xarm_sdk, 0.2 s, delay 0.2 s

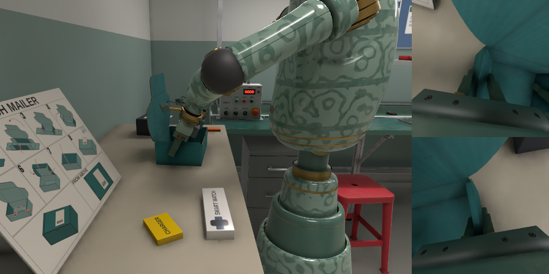R 457 -194 19, 45 -3 -89, -6 -100 1, 9. L 464 23 51, 43 -17 -89, -4 -99 17, 33. Base. Camera 334 938 361, 2 -96 -28, -100 -3 1
right.set_servo_cartesian([456.6, -193.7, 18.9, 179.5, -26.7, -3.0])
right.set_gripper_position(70)
left.set_servo_cartesian([464.3, 22.6, 51.4, 169.2, -25.6, 2.6])
left.set_gripper_position(251)
base.move(0.0, 0.0, 0.0)

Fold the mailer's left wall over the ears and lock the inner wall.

right.set_servo_cartesian([459.2, -194.9, 6.2, 179.4, -29.3, -2.1])
right.set_gripper_position(0)
left.set_servo_cartesian([471.7, 31.0, 33.2, 179.9, -29.7, -1.8])
left.set_gripper_position(136)
base.move(0.1, -0.1, 0.0)
